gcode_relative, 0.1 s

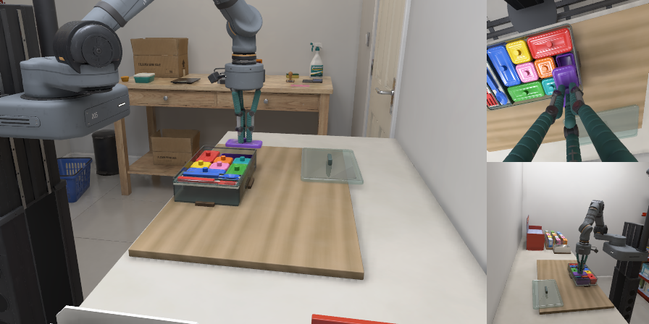R 451 224 112, 0 0 -100, -50 87 0, 11. Base. Camera 644 -830 409, -17 93 -33, 98 18 0

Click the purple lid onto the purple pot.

G91 G1 X-7.8 Y1.1 Z-2.1 A0.0 B0.0 C0.0 S0.3
